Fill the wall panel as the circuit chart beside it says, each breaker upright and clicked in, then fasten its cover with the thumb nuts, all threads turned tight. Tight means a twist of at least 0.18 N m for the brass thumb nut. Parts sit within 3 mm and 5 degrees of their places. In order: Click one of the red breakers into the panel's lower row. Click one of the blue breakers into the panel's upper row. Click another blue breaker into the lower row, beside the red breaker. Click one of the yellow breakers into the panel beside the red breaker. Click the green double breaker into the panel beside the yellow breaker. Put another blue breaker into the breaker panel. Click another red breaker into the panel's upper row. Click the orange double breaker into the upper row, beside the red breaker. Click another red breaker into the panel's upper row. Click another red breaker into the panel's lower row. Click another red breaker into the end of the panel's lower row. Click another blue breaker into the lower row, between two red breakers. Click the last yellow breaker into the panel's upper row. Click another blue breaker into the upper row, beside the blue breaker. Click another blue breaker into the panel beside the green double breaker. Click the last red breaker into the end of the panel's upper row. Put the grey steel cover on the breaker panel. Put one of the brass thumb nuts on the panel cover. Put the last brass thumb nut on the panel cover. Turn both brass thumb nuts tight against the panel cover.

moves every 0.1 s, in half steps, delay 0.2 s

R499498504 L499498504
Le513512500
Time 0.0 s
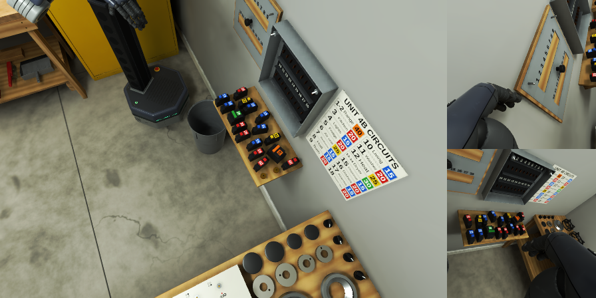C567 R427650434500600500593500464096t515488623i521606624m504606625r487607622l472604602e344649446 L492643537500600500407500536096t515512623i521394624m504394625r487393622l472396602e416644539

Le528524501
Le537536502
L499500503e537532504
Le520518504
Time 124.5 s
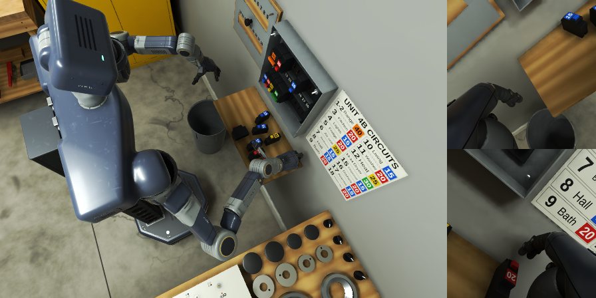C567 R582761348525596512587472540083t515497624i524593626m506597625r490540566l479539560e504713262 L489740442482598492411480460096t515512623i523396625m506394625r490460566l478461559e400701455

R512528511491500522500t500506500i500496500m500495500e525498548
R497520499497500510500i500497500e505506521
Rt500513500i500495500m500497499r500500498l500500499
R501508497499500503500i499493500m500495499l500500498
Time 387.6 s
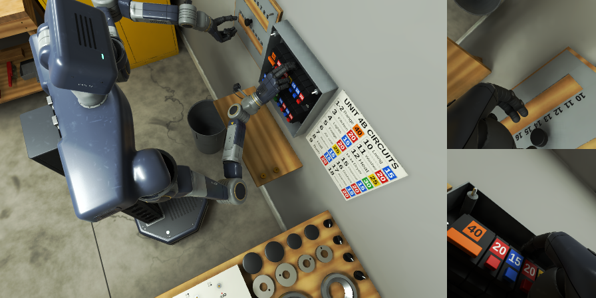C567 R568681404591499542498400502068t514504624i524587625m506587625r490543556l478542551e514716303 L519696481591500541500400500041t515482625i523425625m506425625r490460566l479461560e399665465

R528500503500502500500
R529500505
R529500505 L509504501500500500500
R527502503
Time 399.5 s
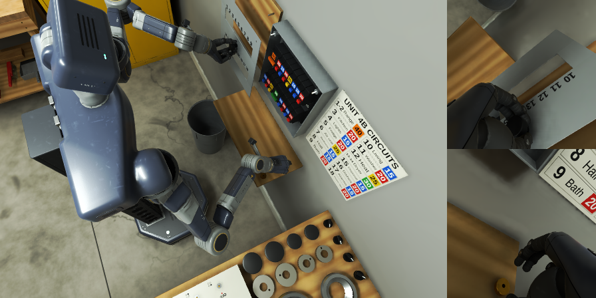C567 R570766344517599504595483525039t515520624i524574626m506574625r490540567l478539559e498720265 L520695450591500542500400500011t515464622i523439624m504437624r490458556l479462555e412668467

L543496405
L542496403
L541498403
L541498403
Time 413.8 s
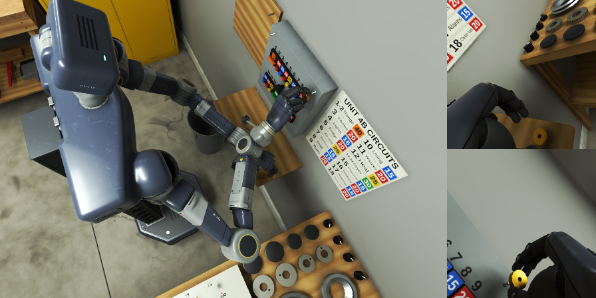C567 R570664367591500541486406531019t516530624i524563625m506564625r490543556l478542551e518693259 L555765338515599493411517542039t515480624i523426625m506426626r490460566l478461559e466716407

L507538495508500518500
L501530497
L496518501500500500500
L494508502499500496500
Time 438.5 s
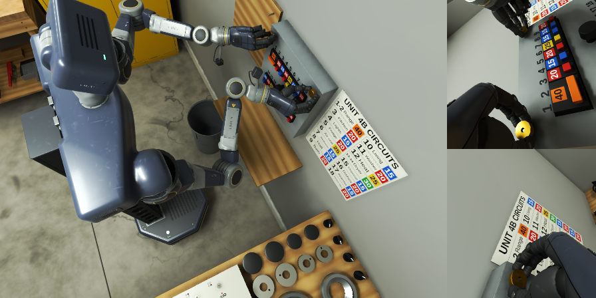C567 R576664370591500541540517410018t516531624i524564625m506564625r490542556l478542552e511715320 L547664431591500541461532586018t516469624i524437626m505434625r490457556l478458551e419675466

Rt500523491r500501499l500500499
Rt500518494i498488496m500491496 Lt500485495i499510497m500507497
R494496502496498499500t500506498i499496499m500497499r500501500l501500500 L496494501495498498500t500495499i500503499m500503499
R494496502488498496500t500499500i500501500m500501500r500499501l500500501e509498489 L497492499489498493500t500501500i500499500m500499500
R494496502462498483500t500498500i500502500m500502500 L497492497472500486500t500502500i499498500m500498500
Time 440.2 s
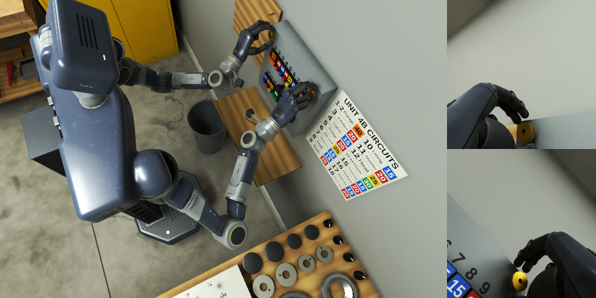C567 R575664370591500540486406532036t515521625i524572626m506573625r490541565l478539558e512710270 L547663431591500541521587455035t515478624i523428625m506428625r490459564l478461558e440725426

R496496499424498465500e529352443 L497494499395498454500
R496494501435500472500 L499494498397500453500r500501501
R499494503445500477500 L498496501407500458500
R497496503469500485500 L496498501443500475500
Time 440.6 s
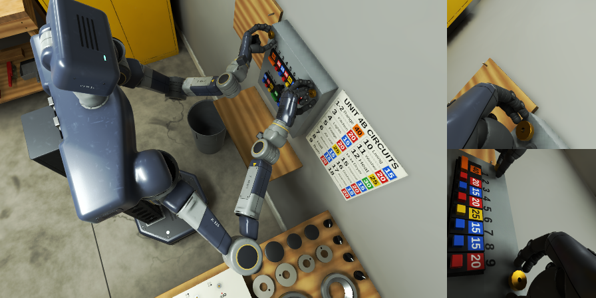C567 R576664370591500541464450579036t515521625i524572626m506573625r490541566l479539559e518683253 L548663430591500541541518410035t515478624i523428625m506428625r490459566l479461560e458720414

R496496501490500495500 L496498501480500492500
hold
hold
hold
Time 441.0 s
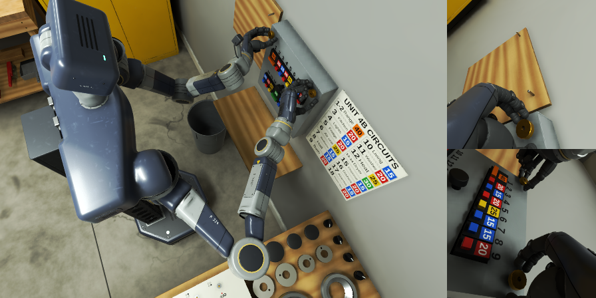C567 R576664370591500541461470587036t515521625i524572626m506573625r490541566l479539559e520663250 L548663430591500541540479411035t515478624i523428625m506428625r490460566l479461560e466715407

hold
hold
L497498503
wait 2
L496498501
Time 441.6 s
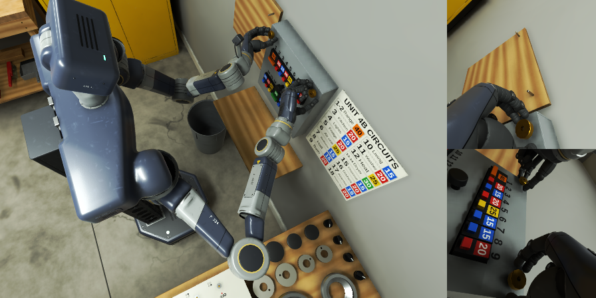C567 R576663370591500541461469587036t515521625i524572626m506573625r490541566l479539559e520663250 L548663430591500541540479411035t515478624i523428625m506428625r490460566l479461560e466715408

hold
Rt500505500i500494500m500492500 Lt500492500i500508500m500505500
Rm500490500 Lt500491500i500510500
Rt500505500i500494500m500495500 Lt500496500i500505500m500505500
Rt499505500i500494500m500496500 Lt500497500i500499500m500500499
Rt499504500m500499500 Li500502499m500502499
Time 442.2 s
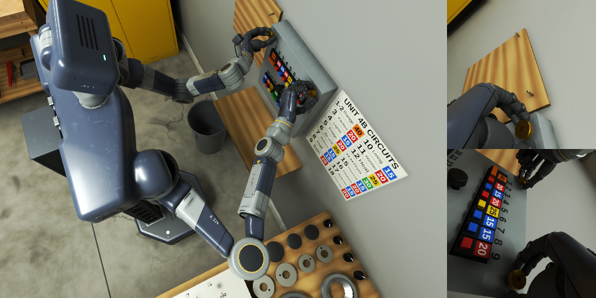C567 R576663370591500541461469587026t516525625i524567626m506565626r490541566l479539559e520663250 L548663431591500541541479411024t515472624i524434626m506432626r490460566l479461560e467715408

Rt500502500i500499500 Lt501489497i499507498m500506498r500500498l500500498
Rt501510497i499495498m500495498r500500499l500500499 Lt502480493i499512496m499511496r500500497
Rt502520493i498489496m500490495r500500497l500500497 Lt503476491i498515496m499514495l500500497
R497500499512500504500t503526490i498486495m499487494 L496500499523500511500r500500497e489506518
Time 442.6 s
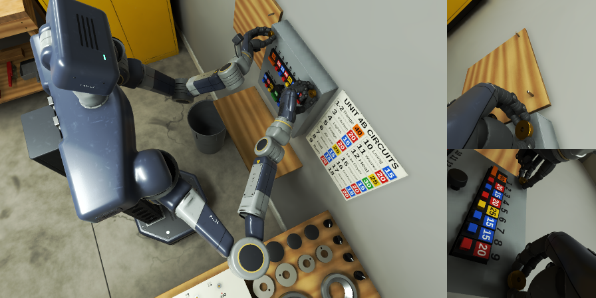C567 R576663370591500541461469587022t515527625i524565626m506564626r490541566l479539559e520663250 L548663431591500541541479411020t515469624i524435625m507433625r490460565l479461559e466715408

R497500499532500514500t503526490i498486495r500500497l501501497 L497500497566500530500t502477491r500500497l501499498
R496500499551500525500t503526490i497485495m499487495r500500497l501501498e487640524 L497500497595500541500l501499498
R496500499566500530500l501501498e475658545 L497502499603502547500r500500497l501499498
R494500502575500533500r500500497l500500498e467654564 L496502501605502546500l500500498
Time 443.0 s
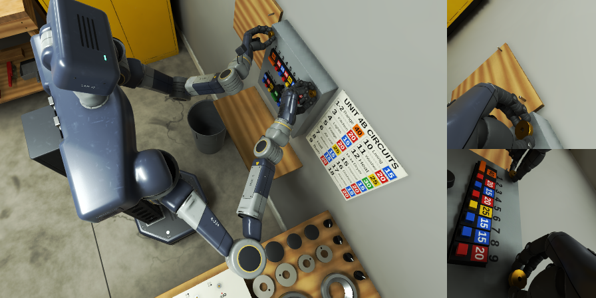C567 R576664370591500541464453580018t515531624i525563625m505563625r490541562l479540556e519674251 L548663431591500542541515410018t516468623i524436625m506434625r490460561l479460556e463717412

R494500502583500537500i497485495l500500498e468630579 L496502501605502546500r500500497l500500498
R494500502588500539500t504524491r500501497l500500498 L494500502603500547500
R494500502593502542500t503523492i498486496m501488495l500501498e477582597 L495500504602500545500r499499498l500500498
R495500504597502542500t503521493i498487496m501489495r500501498 L495498504601502546500e429486563
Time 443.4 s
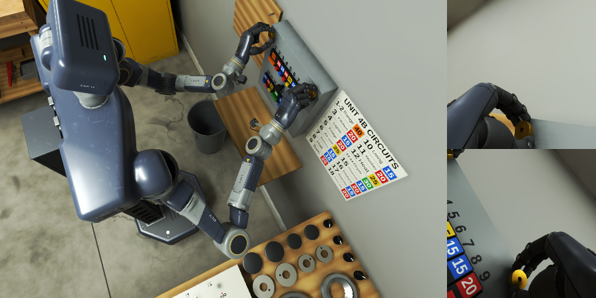C567 R576664370591500542483409538018t515530624i524563625m505563625r490541559l479540553e513705263 L548663431591500542521586453018t516468624i524437625m506434625r491460558l479460553e446724423

R495498504601500546500t503520494m501489496r500501498l500501499 L495498504598502544500
R495498504601500546500t503518494i497490496m500491496l500501499 L495496504592502540500t501476490r500499499l500499499
R493500505595500543500t503516495i497491497m500492497r500501499e508504603 L495496504583502537500e465448571
R494498506591500542500t503513496i498492497m500493497e515490597 L495494504576500535500
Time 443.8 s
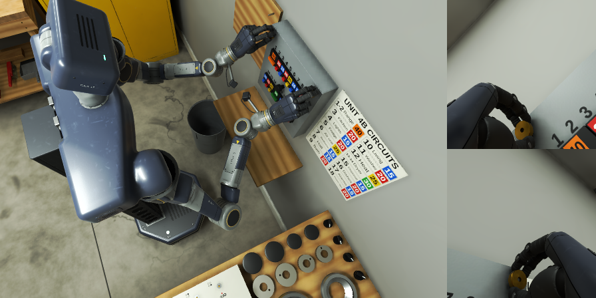C567 R576664370591500542516408465018t514530624i525563625m506563625r490542557l478541552e508720285 L548664431591500542488596526018t516468624i524437625m506435625r490459557l479460552e430722436

R496496506591500542500t503515496i498489497m500491497e515482597 L495492504571500533500i498513495r500498499e474374607
R493496505595500543500t503521493i497485496m500487495 L495492504567500530500e477350597
R493494505600498544500t503523492i497485495 L495492504560500528500e484338575
R496492506595498543500t503522492 L495490504548500523500e487342553
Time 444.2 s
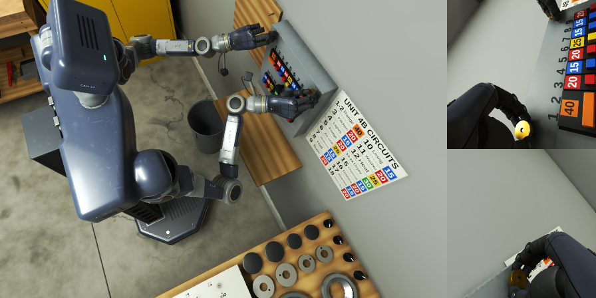C567 R576664370591500541538461416019t516530624i525564626m506564625r490542556l478542551e510720306 L548664431591500541467560573018t516468623i524437625m506434625r490458556l478459551e423704455

R494494506559498528500t502519494i497487496m499489496 L494492502528500514500t500477491
R493494505520498510500t502517494i497489496m499490496 L496492501
Rt502516495
Rt501514496i498490497m500492497
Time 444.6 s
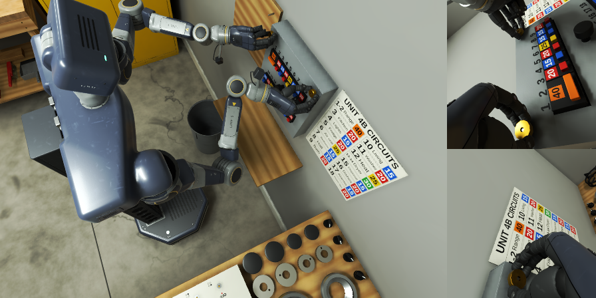C567 R576664370591500541540520411018t516530624i525564626m506563625r490542556l478542551e510715322 L548664431591501541461530587018t516468623i524436625m506434625r490457556l478459551e419674466

Rt501510497i498492498m500494498 Lt500483494i498510497m500510496
R495494504496498499500t500504499i499497499m500498499 L496492499494498496500t500494498i499504499m500503499
R494494502488498496500t500499500i500501500m500501500 L496490499489498493500t500501500i500499500m500499500
R494494502462498483500t499498500i500502500m500502500 L497490497474500486500t500502500i500498500m500498500
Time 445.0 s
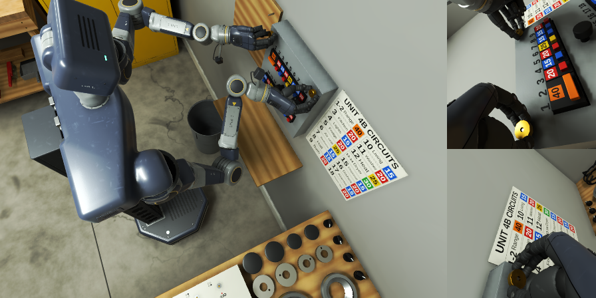C567 R576664370591500541540521411019t517530624i524565626m506563626r490542556l478542551e510715323 L548664431591501541461531587018t515468623i524436625m506434625r490457556l478459551e419673466

R496494501436498469500t499497500i500503500m500503500 L497490497456500477500t500503500i500497500m500497500
R497494499419498461500t499495500i500503500m500504500e500520428 L499492496441500472500t500503500i500496500m500496500e524666424
R497496497406500456500t499493500i499506499m501507499r500500503l501498502 L499496496434500470500t500507500i500494500m500496500r500502504l500501501e531656400
R497498497401500454500i499504499m501506499r500499504l500499503 L498498494425500467500m500498500r500501504l501502505e537640381
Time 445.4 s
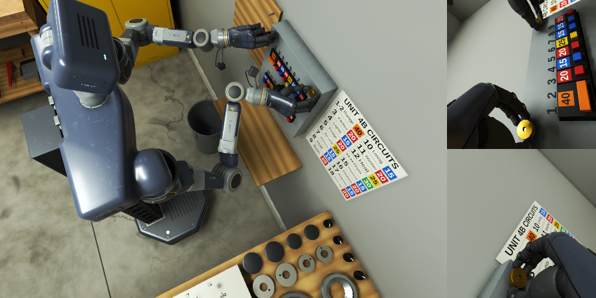C567 R575664371591500541541483410025t516528624i525569626m505567626r490542556l478542551e510717317 L547663432591500541466555576025t515471624i524432625m506431625r490457556l478459551e421691461

R499500496397500453500m501504499r500498507l501498506 L499500496417498463500t500505501i500498500r500502507l500501504
R501500496394500452500m500501500r500500504l500499503e494500390 L500500494412498459500l500501503
R501500496396498451500i500499500m500499500r500500504 L499498492406500456500r500500504l500500502
R501498496397498453500r500500502l500500502e508462389 L499498496404500455500r500500502
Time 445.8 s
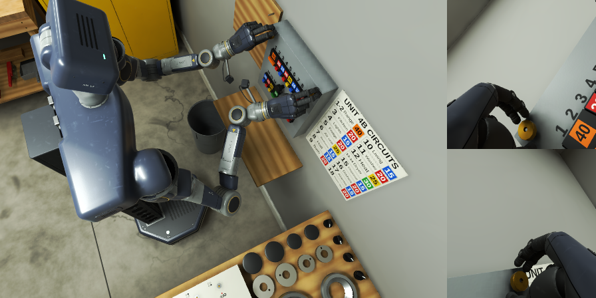C567 R575663371591500541521415453037t515522624i524573625m506574625r490541561l479540555e509721296 L547663432591501542486594530035t515478624i524428625m506428625r490459561l478460555e428721438

R499498498398500455500 L497498499401498454500r500500502l501500502
R499498498402500456500r500500502e527422400 L497498499399498454500
R499498498407498458500r500500502l500500502 L499498498397498453500r500500502l500500502
R497496497415498462500e538376419 L499496498397498453500r500501501l500500502
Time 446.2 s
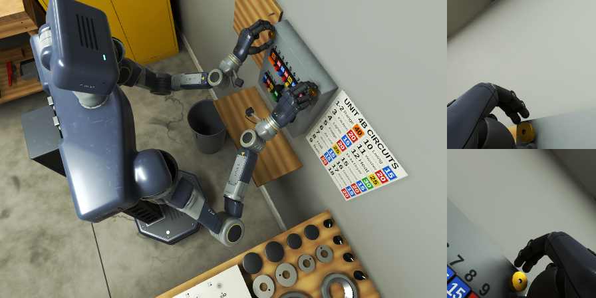C567 R575664371591500541487405529036t515521624i524572625m506573625r490541564l478540558e510714273 L547663431591500541519589458035t515479625i524428625m506428625r490459565l479461557e439726424

R496494499422498466500r500499501 L499496496395500454500
R496494501432500469500l501499501 L497494499397500453500
R496496501442500474500 L498496501402500456500
R496496501464500483500 L496496501433500472500
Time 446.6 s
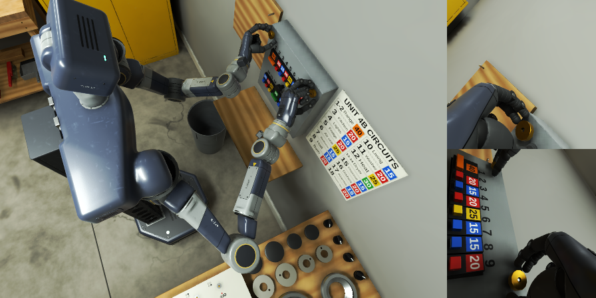C567 R576664370591500541465447577036t515521624i524572625m506573625r490541566l478540559e517688254 L548663431591499541540522411035t515479625i524428625m506428625r490460566l479461559e457721413

R497496503487500494500
L496498501496500499500
hold
R496496501 Le501496510
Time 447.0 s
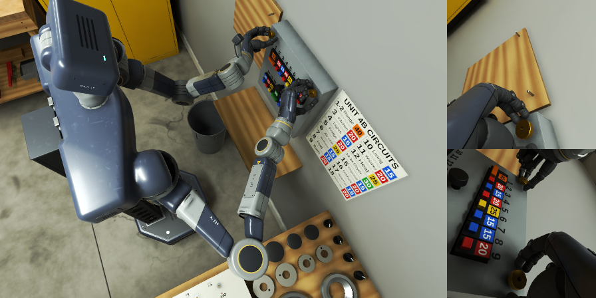C567 R576664370591500541461469587036t515521624i524572625m506573625r490540566l479539560e520666250 L548663431591500541540479411035t515479625i524428625m506428625r490460566l479461559e466716406

L496498501502500499500e502490525
Re503494501 Le503482539
Le506476547
Le506472549
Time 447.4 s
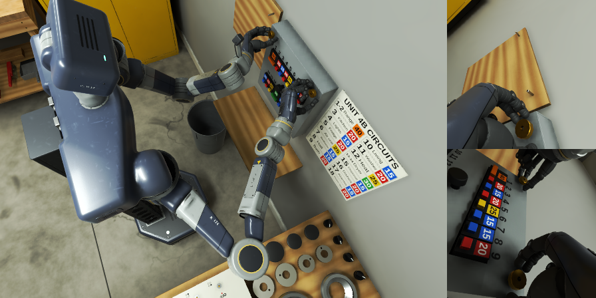C567 R576663370591500541461469587036t515521624i524572625m506573625r490540566l479539560e520666250 L548663430591500541540479411035t515479625i524428625m506428625r490460566l479461559e467715408

Le507462563
Le506462555
Le506468540
hold
